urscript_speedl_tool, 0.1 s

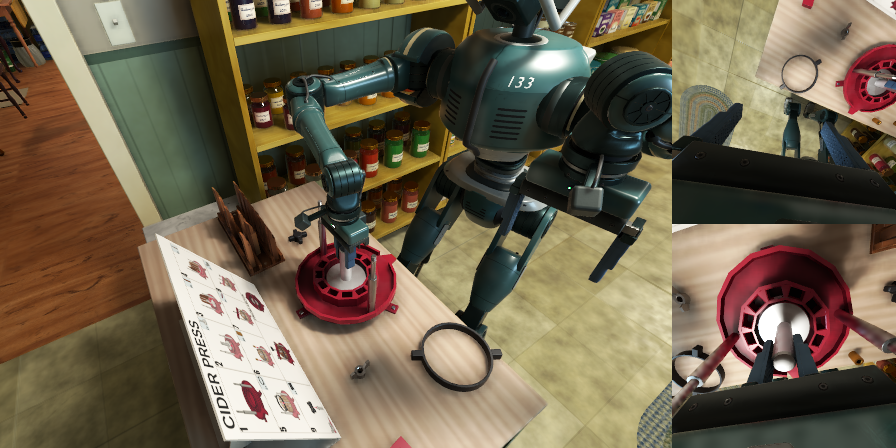R 1 561 524, 1 100 0, -53 0 85, 26. L 277 342 331, 0 100 0, -67 0 74, 110. Base. Camera 1438, -2 66 75, 100 4 0

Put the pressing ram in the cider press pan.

speedl(in_tool([0.000, 0.001, 0.010, 0.00, 0.00, 0.00]), a=5) # right
rq_move(145) # right
speedl(in_tool([0.000, 0.000, 0.000, 0.00, 0.00, 0.00]), a=5) # left
rq_move(0) # left
set_base([0.000, 0.000, 0.00])
